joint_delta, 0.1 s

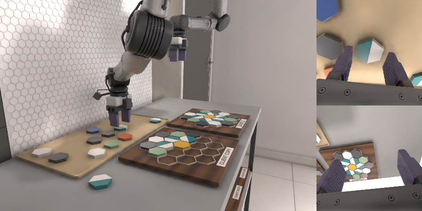R joints 14 57 -64 137 35 -88 71, 230 -230 266, 0 0 -100, 0 -100 0, 94. L joints -1 23 -42 87 17 -72 36, 294 179 39, 0 0 -100, -6 -100 0, 57. Torso joints 679. Base. Camera -243 872 309, 46 -86 -23, -88 -47 0

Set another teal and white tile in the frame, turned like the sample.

L503496497482500513493500 B500500500
